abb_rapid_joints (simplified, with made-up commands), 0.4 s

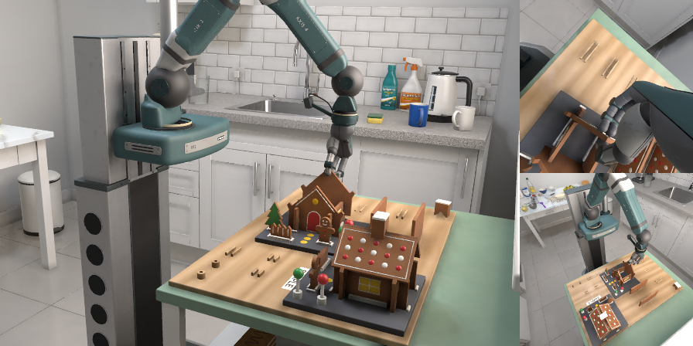R joints -13 29 111 41 -71, 482 73 125, -7 -60 -80, 7 79 -61, 2, tips 8 19 116, 19 35 106, 5 37 104. Torso joints 685. Base. Camera 886 -1111 489, -43 86 -28, 89 45 2
MoveAbsJ [-13.4,29.1,110.7,40.9,-71.0], v10, fine, tool0;
g_MoveTo 2.4;
Set_thumb [8.1,18.8,115.7];
Set_index [19.4,35.2,106.5];
Set_middle [5.4,37.3,103.9];
Set_torso [684.8];
Set_base [0.0,0.0,0.0];

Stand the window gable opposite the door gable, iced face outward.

MoveAbsJ [-13.1,31.3,111.1,38.2,-71.4], v50, fine, tool0;
g_MoveTo 0.0;
Set_thumb [7.6,21.7,114.4];
Set_index [19.3,34.0,105.7];
Set_middle [5.5,36.2,103.3];
